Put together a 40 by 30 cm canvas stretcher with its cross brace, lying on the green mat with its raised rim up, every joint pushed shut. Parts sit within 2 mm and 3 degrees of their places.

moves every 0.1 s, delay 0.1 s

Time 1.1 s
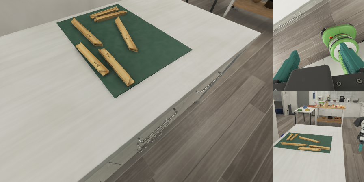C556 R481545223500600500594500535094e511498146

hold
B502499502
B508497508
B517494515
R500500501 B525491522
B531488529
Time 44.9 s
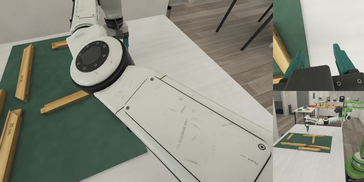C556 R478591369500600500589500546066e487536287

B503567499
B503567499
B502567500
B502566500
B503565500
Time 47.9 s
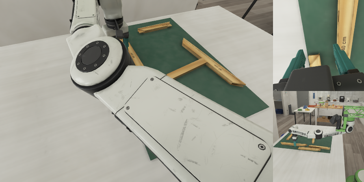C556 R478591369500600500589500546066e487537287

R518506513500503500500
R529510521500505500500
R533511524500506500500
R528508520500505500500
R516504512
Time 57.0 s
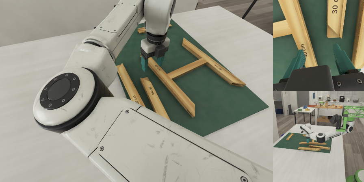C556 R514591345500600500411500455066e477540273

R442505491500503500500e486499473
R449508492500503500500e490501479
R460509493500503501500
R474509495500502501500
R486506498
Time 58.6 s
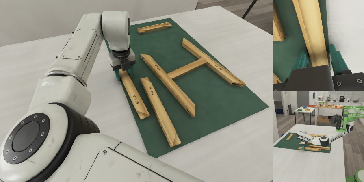C556 R486603340500600500408500460045e471544259

R500500500500500500460
hold
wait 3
R500485500
R501472501500499500500
R505469507500493500500e500482508
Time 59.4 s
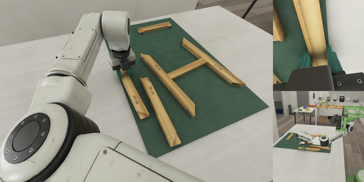C556 R486601340500600500408500460036e471543259

R511477516500486500500e505485517
R519486530500474500500e514491532
R526494542500463500500e523497543
R530498548500458500500e529497548
R530499548500457500500
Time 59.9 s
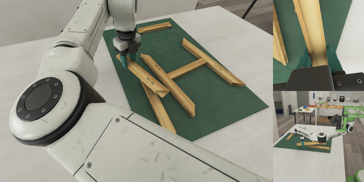C556 R493591352501600500429500430036e476538271

R530499547500457500500
R530500548500458501500
R530502548500458501500
R529504547501458500500
R526506541501463500500
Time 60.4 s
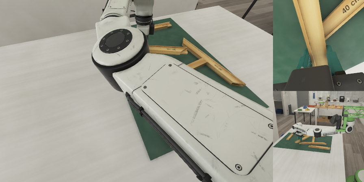C556 R509592377500600499499499400036e497536296

R521508535501469501500
R515508525501478501500
R508507515501487500500
R502500507501494500500
R501494502
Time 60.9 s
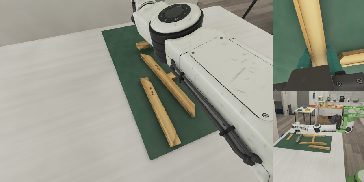C556 R518596393500600500547500412036e521533311

R500496500
R499504500
R500506500
hold
hold
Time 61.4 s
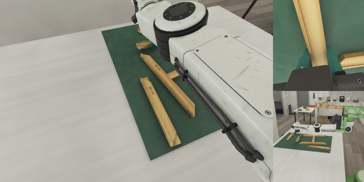C556 R519596394500600500548500412035e523533311

hold
R500510500
R500519499
R501520499
R501512499
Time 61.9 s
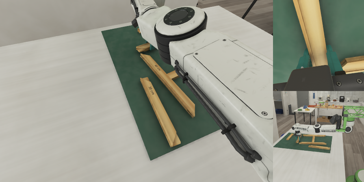C556 R519602393500600500548500412035e523535311

R502506498
R502502495
R504502491
R506502489
R507502487e479506490
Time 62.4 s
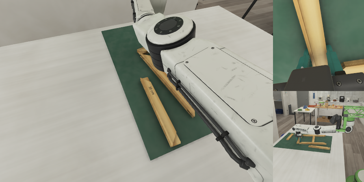C556 R520603391500600500548500412036e517539308

R507502487e481503491
R506502487
R506502488
R505501490
R503501493
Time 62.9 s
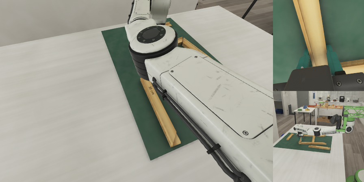C556 R523603385500600500548500412035e510540304

hold
hold
hold
R502501498
hold
R502501498
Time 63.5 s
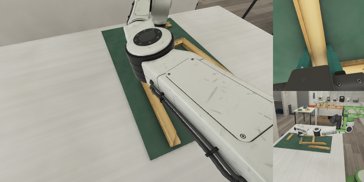C556 R524603384500600500548500412035e508541303

hold
hold
hold
R500499500
hold
hold
hold
R500500500500500500530
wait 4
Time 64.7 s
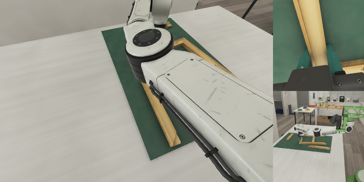C556 R524603384500600500548500412036e508541303

hold
hold
hold
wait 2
R501494499
R501480499
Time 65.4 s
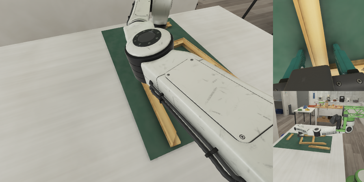C556 R524603384500600500548500412065e508541303

R500470496500502500500
R499472487500508500500
R497481473500516500500
R497490456499526500500e462502471
R497496444499534500500e456506460
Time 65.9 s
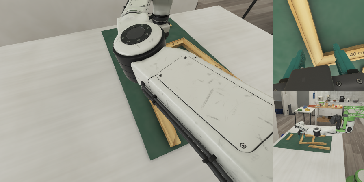C556 R524592378500600501538500407065e500537299

R497499438499538500500e458507457
R496500437499539500500e462506456
R497500437499539499500
R497501437499538499500
R496500438499538500500
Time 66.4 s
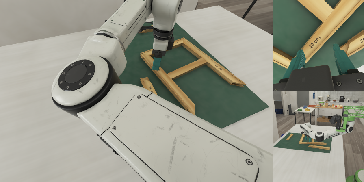C556 R522591347500600501473500404066e480540276

R497501438499539500500e476502453
R497504437499539500500e479500452
R497506440499537500500e482501452
R497508447499532499500e487503456
R498509458499526499500
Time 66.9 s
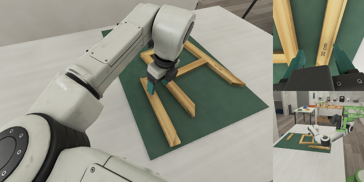C556 R521592315500600501418500443066e468542252

R499509473499517500500
R500507486499509500500
R500504494
R500501498
R500500500500501500500
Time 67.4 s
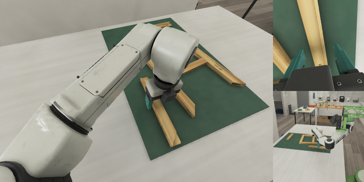C556 R520596302500600500405500468065e465543240

hold
R500499500500500500500
R501504500500499500460
R502515500500499500460
R502521501500500500460
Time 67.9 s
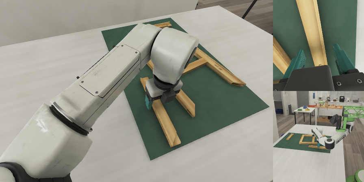C556 R520596302500600500405500468065e465544240

R501516501
R500507500500500500460
R500501500500500500460
R500500500500500500460
hold
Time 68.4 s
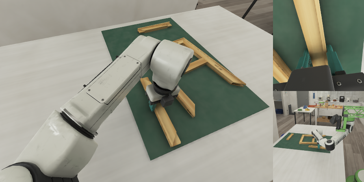C556 R521603302500600500405500468036e466547240

hold
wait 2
R500485500
R501472500500499500500
R509470500500493500500
R521478500500485500500
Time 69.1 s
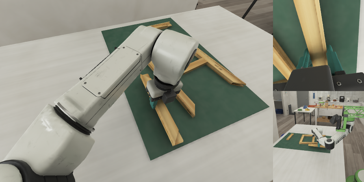C556 R521596302500600500406500466035e466544241

R537486500500474500500
R549493500500464500500e514504544
R555497500500460500500
R556499501500459500500
R557500501500458500500
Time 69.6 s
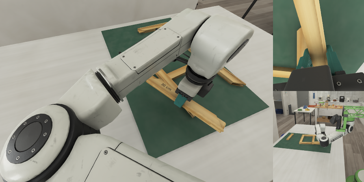C556 R543591303500600500439500421035e471545259

R558500500500457500500
R559501499500457499500
R559503499500457499500e547513548
R556505499500459500500e546497546
R550507500500463500500e539479541
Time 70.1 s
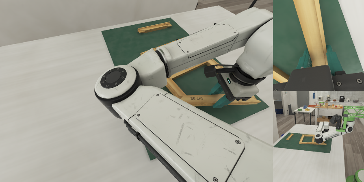C556 R574592302500600500511500401035e492552287

R539509500500470499500e529475530
R525508500500481499500e519483518
R513505500500490499500e510490509
hold
R500500500
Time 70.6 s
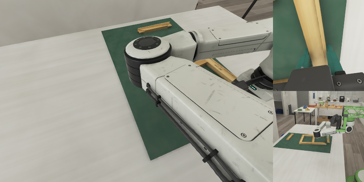C556 R589595302500600500548500412035e506544301

hold
R500500500
hold
hold
R500500501500499500500
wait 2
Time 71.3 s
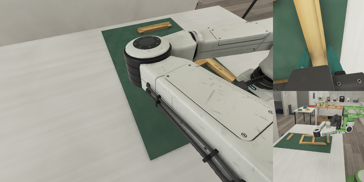C556 R589596303501600500549500413035e506544301

hold
R501510500
R502520500
R501520500
R499513501
R498506503
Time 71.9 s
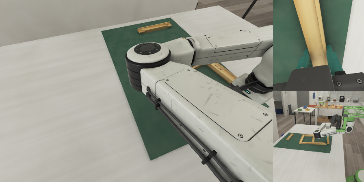C556 R589602303501600500549500413035e507547300

R498502505
R496502508
R494502511
R493502512
R493502512
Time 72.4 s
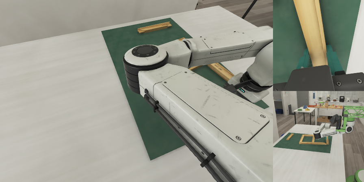C556 R587603306500600500548500413035e505547299

R493502512
R493502512
R495501509
R497501506
hold
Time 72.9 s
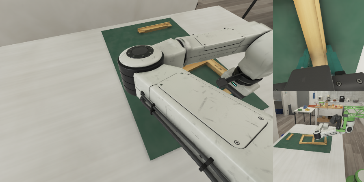C556 R585603311500600500549500413035e503547298

hold
hold
R499501502
R498501503e499496500
hold
hold
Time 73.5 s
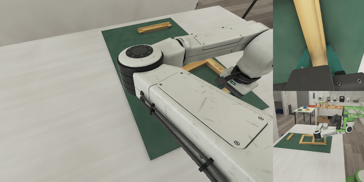C556 R584603313500600500548500413035e502546298

hold
R500499500
hold
hold
hold
R500500500500500500526
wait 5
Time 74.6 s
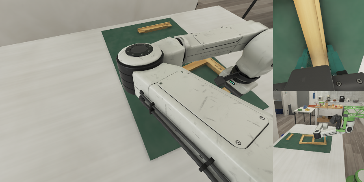C556 R584603313501600500548500413044e502546298

hold
hold
R500498500
R500492500
R500483500
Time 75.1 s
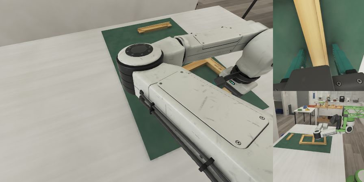C556 R584603313501600500548500413061e502546298

R500472500
R499463499
R500460499
R500462500e502475505
R500466500
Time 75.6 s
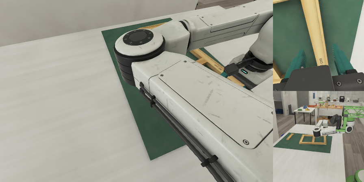C556 R584588313501600500549500413061e502538300

R500472500
R500482499e502484502
R500491500e501486501
R500497500e500490500
Re501497500
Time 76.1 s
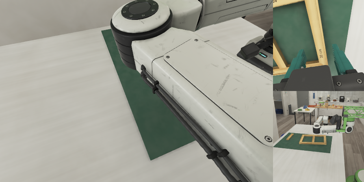C556 R584575313500600500548500413061e502528301

hold
hold
R500499500
hold
hold
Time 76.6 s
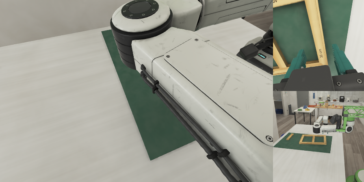C556 R584576313501600500548500413061e502528301

hold
hold
hold
hold
hold
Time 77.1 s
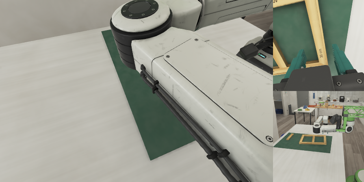C556 R584576313501600500548500413061e502528301

done
